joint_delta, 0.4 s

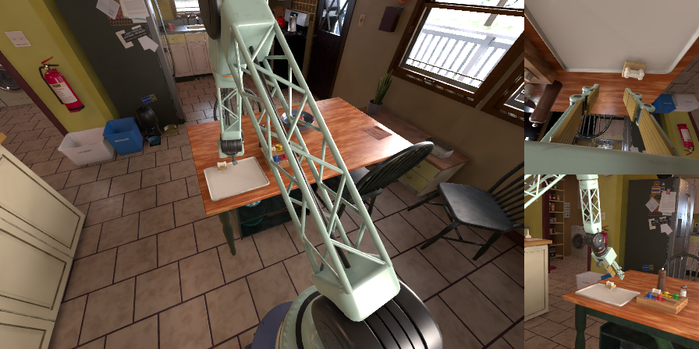R joints -5 51 115 15 -31 -3, 948 28 113, 69 -8 -72, 14 99 3, 63. Torso joints 157. Camera 55 180 838, 65 -26 -71, -37 -93 0

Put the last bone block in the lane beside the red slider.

R450527499551453503500
